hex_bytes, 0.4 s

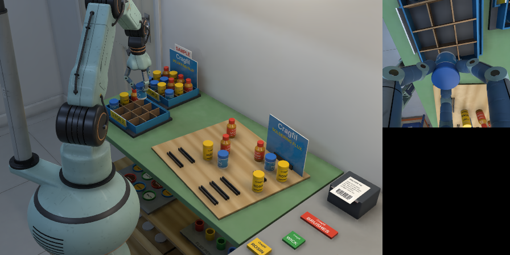R -204 885 1638, 1 100 0, 100 -1 2, 34, tips 0 -26 146, 22 12 146, -22 13 146. Base. Camera 1064, 0 55 83, 100 0 0

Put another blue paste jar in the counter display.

93341DA0180C80A8CBDC78008008007F48117FF7EC7FD809800800800
